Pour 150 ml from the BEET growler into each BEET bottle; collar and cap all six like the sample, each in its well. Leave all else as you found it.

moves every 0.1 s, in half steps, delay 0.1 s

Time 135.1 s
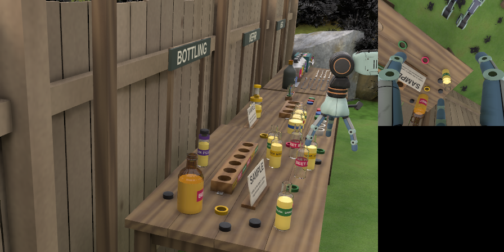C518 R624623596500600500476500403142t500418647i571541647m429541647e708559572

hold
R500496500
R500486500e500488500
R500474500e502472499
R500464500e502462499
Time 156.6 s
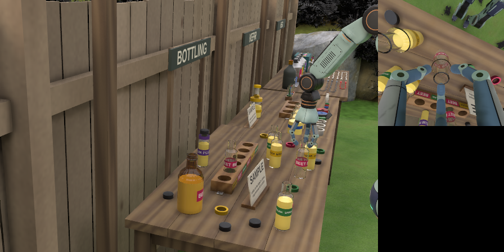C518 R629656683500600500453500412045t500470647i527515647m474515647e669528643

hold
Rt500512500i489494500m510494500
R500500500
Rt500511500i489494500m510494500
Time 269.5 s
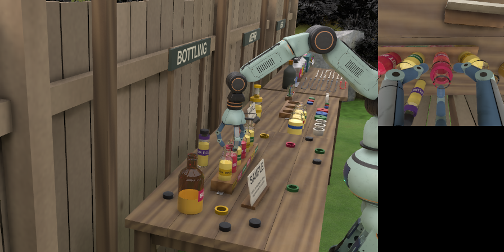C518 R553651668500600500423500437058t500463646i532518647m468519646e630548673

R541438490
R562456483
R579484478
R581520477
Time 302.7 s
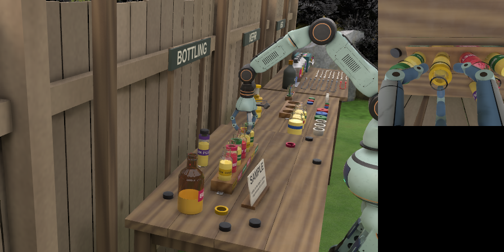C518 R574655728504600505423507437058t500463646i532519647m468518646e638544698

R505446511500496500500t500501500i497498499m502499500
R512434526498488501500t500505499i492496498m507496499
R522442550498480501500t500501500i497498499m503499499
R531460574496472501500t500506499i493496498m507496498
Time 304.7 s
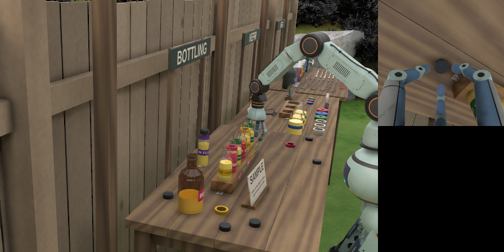C518 R594680773500600500465500406050t500467646i529516647m471516647e640560726

hold
hold
R502500499
hold
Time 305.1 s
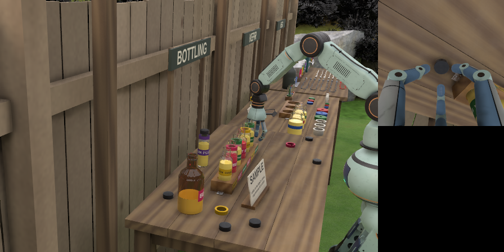C518 R594680773500600500465500406050t500467646i529516647m471516647e640560726

hold
R500502500
R498512501
R498524501
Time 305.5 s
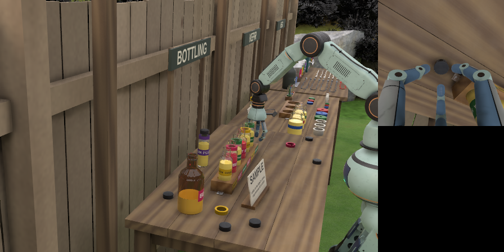C518 R594681773500600500465500406050t500467646i529516647m471516647e640561727

R499532498
R500532500
R500530500
R500526500
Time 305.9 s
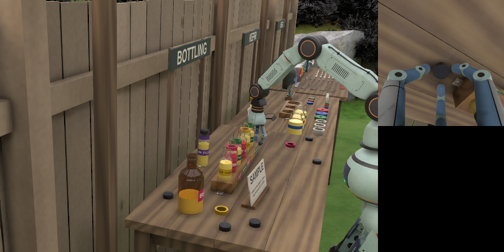C518 R594688773500600500465500406050t500467646i529516647m471516647e638565728

hold
R500504500
hold
Rt500511500i490495500m510495500
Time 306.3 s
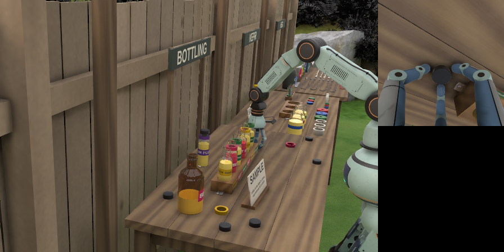C518 R594689773500600500465500406050t500467646i529516647m471516647e638566729

Rt500507498i490494497m510494497
Rt500518493i476486489m524486489
Rt500527486i466481477m534480477
Rt500530485i465480475m536481475
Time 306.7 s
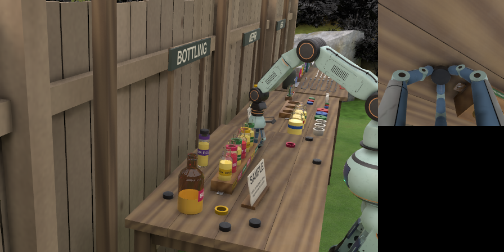C518 R594689773500600500465500406033t500474645i521512645m478511645e638566729

Ri466481476
Rt500528485i467480476
hold
Ri467479476
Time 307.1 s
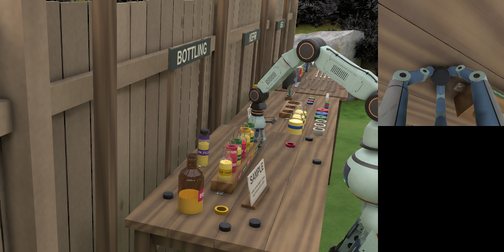C518 R594689773500600500465500406032t500476645i520512645m479512645e638566729

R499488498
R499468498
R498444492500502500500
R494422487
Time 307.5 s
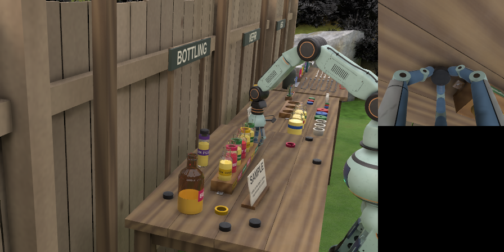C518 R594685772500600500465500406032t500476645i520512645m479512645e639562727

R490410482500504500500
R487402477
R484404469499504498500
R483408464499506498500
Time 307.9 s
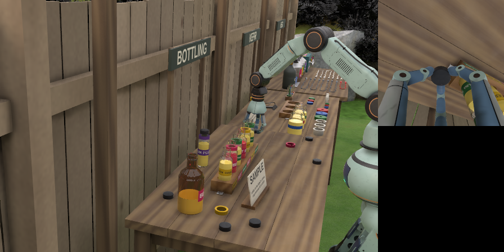C518 R591662767500600500462500407032t500476645i520512645m479512645e644550719

R479410458500508500500
R477414453500508500500
R474426449498508501500
R474446449498506499500
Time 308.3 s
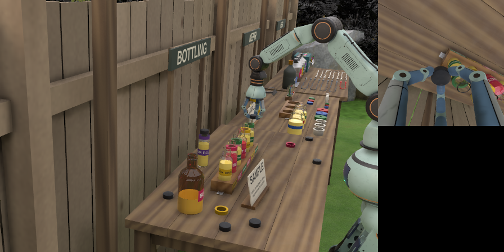C518 R587646758500600501457501410032t500476645i520512645m479512645e647541710

R476470455499506498500
R481496464500506500500
R488508474
hold
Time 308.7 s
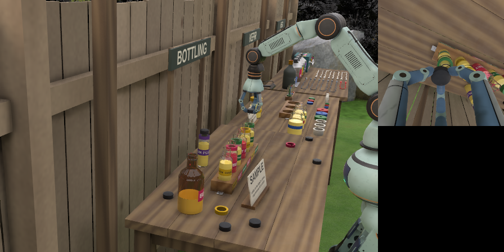C518 R582641748500600501453500412032t500476645i520512645m479512645e647539706

hold
hold
hold
R497512497
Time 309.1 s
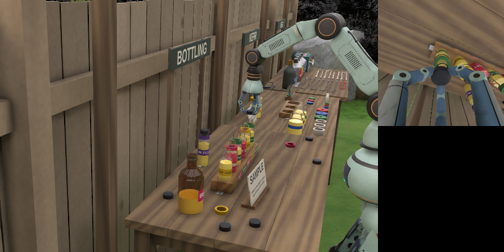C518 R582641748500600500453500412032t500476645i520512645m479512645e647539706

R496524495498500499500
R499526496
R499524498
R500522500
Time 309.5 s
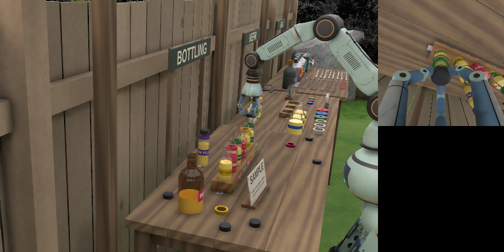C518 R582646747501600499453500412032t500476645i520512645m479512645e645542707

R500522500
R500524500
R500524500i467478476
R500524500
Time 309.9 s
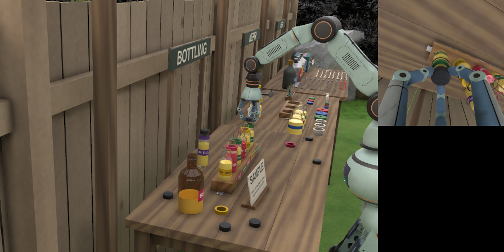C518 R582651748500600499453500412031t500476645i521512645m479512645e643543708

R500528500
R500530500i466480476m534480476
hold
hold
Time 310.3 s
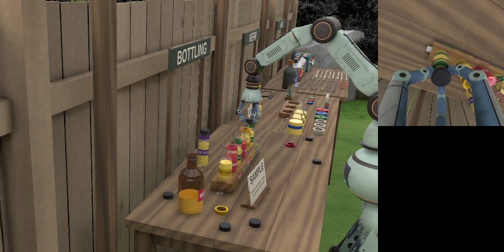C518 R582652748500600500453500412031t500476644i522511645m480512644e643543708

R500514500
R500506500t500521490i472485484m527484484
R500504500t500507497i490494496m510494496
R500504500t500499500i501500500m499500500
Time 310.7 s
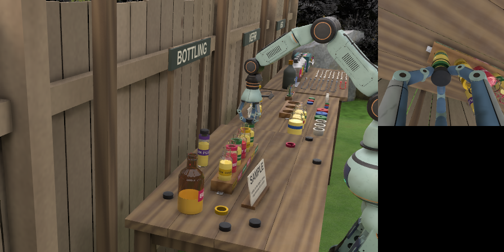C518 R582651747500600499454500411032t500476645i522511645m480512644e643543708

Rt500497500i502501500m498501500
R502500499t500496500i503502500m497502500
R502484501
R508466506
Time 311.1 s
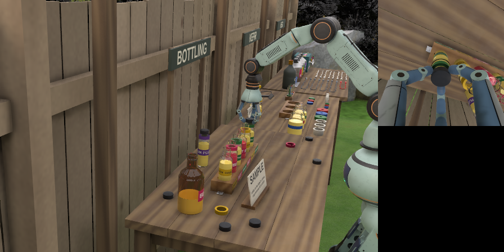C518 R582651747501600499453500412039t500472645i525513645m477514645e644543707

R526464517t500501500
R547474530t500500501i501501500m499501500
R565484543t500498501i502502501m497502501
R581492553t500496501i503503501m496502501
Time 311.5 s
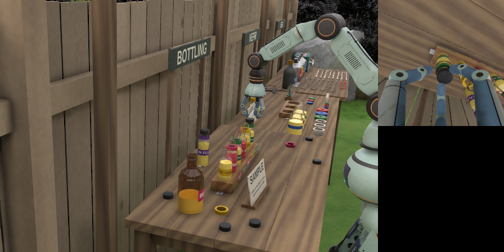C518 R589645752500600499453499412042t500471645i526514645m476515645e650538708

R586504555
R586518555502500499500t500497501m498501501
R583532554m498501501
R581540553
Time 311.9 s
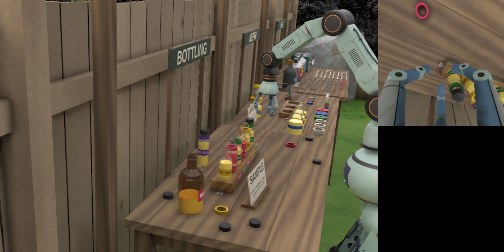C518 R608647764500600500453500412049t500467646i528516646m472517646e658536713

R578544551
R578542551
R581542553
R580542551
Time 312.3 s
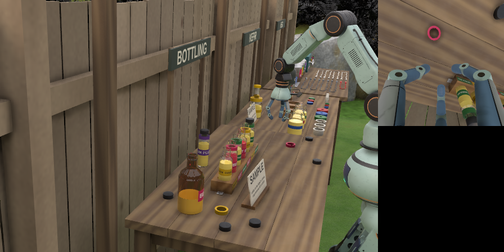C518 R625656775500600499453499412050t500467647i528516646m471517647e662538721

R580544551
R580544551
R581544553
R581542553
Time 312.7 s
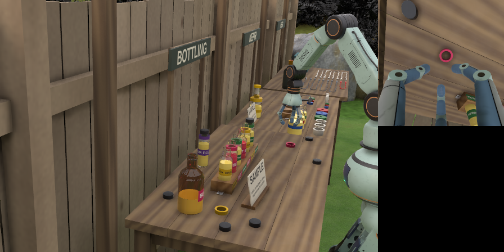C518 R643665787500600499453499412050t500467647i528516646m471517647e668543731

R581540553
R578540551
R578540549
R572536545
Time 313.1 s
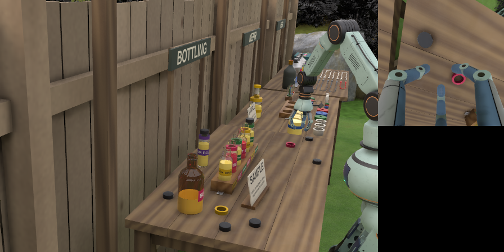C518 R660674798500600499453499412050t500467647i528516646m471517647e675550741

R555528536
R537520524
R518508511
hold
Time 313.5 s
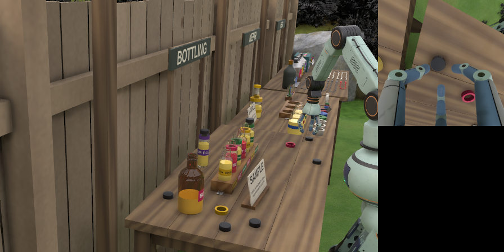C518 R671680805500600499453500412050t500467647i528516646m471517647e679554746

hold
hold
hold
hold
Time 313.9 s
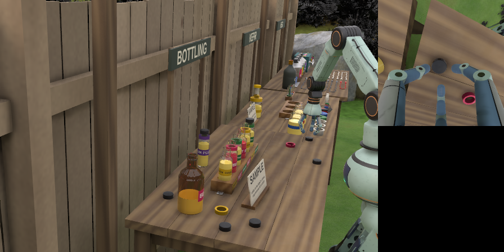C518 R671680805500600500453500412050t500467647i528516646m471517647e679554746

hold
R498500501
hold
hold
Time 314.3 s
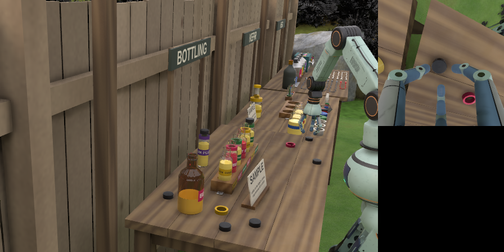C518 R671680805500600500453500412050t500467647i528516646m471517647e679554746

hold
R502512501
R504526505501500502500
R504534505
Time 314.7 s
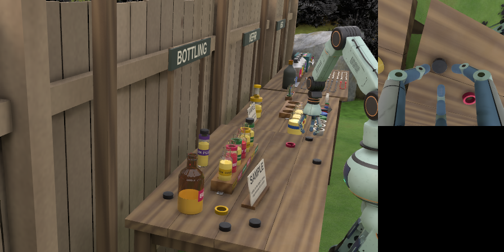C518 R671682805500600500453500412050t500467647i528516646m471517647e679556748

R503534503
R501530502
R500524500
R500514500
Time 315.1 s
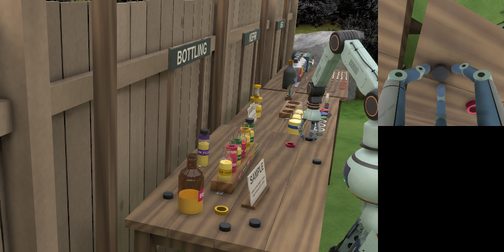C518 R671689806500600500453500412050t500467647i528516646m471517647e679560750

hold
hold
Rt500506500i495498500m505497500
Rt500506498i494497498m506496498
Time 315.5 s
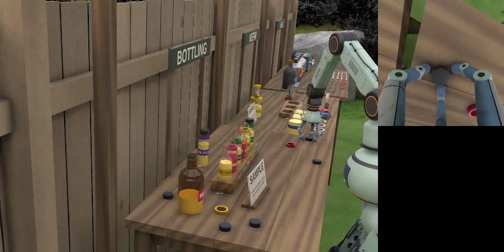C518 R671689806500600500453500412049t500468647i528516646m472517647e679560751

Rt500518494i478488491m522487491
Rt500528487i467481480m533480480
Rt500528485i467481477m533481477
Rt500527486i469482479
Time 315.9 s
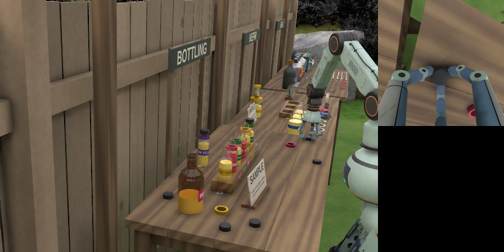C518 R671689806500600500453500412032t500475645i520512644m479512644e679560751

hold
Rt500526486
hold
hold
